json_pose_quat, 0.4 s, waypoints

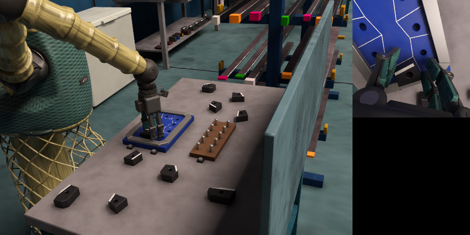R 584 -204 51, 1 0 -100, 68 -73 1, 54. Base. Camera 1035 -1237 687, -29 84 -47, 95 29 -8
{"arm": {"position": [0.584, -0.204, 0.051], "rotation": [0.002, 0.931, 0.366, 0.002], "gripper": 0.054}, "base": [0.000, 0.000, 0.000]}

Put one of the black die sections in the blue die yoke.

{"arm": {"position": [0.585, -0.204, 0.049], "gripper": 0.069}}
